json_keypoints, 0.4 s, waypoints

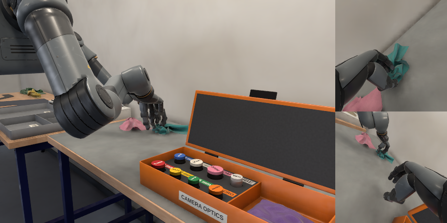R 456 -137 144, 13 6 -99, 90 41 14, 40, tips 17 19 123, 26 75 125, 6 75 124, -13 40 66. L 701 106 43, 6 -1 -100, -99 13 -6, 31, tips 17 -24 123, 26 -71 125, 6 -72 124, -13 -40 66. Camera -159 -885 397, 67 71 -21, 73 -68 0
{"right": {"points": [440.9, -143.8, 263.0, 429.3, -149.3, 139.9, 483.4, -124.7, 148.4], "thumb": [16.7, 18.9, 123.4], "index": [26.1, 75.3, 124.5], "middle": [5.6, 75.3, 124.4], "ring": [-13.1, 40.1, 66.3]}, "left": {"points": [693.9, 107.3, 162.4, 675.8, 108.9, 41.1, 726.1, 102.3, 44.2], "thumb": [16.9, -24.2, 123.2], "index": [25.8, -71.4, 124.5], "middle": [5.6, -71.6, 124.1], "ring": [-13.1, -40.3, 66.3]}}

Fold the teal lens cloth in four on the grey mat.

{"right": {"points": [441.1, -143.5, 263.0, 429.4, -149.1, 139.9, 483.7, -124.4, 148.4], "thumb": [16.8, 18.1, 123.4], "index": [26.6, 75.3, 124.5], "ring": [-13.4, 39.8, 66.0]}, "left": {"points": [691.7, 108.8, 144.9, 672.4, 110.6, 23.6, 724.6, 103.4, 26.6], "thumb": [16.9, -21.7, 123.4], "index": [26.1, -71.5, 124.5], "middle": [5.6, -72.0, 124.4], "ring": [-13.1, -40.1, 65.9]}}
